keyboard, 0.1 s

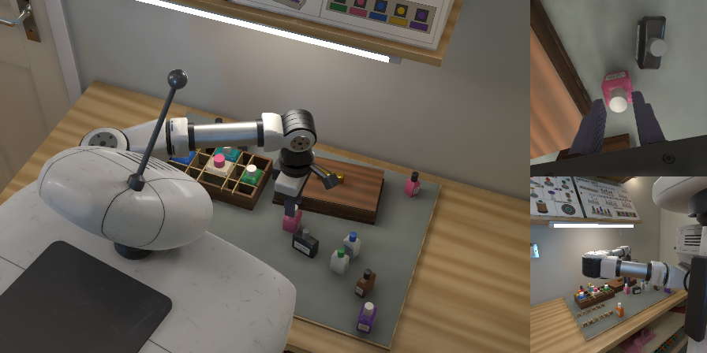R 74 1217 1001, 0 100 0, -39 0 -92, 30. Base. Camera 1303, 1 75 66, 100 -1 0

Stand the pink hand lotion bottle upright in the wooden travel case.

> f3
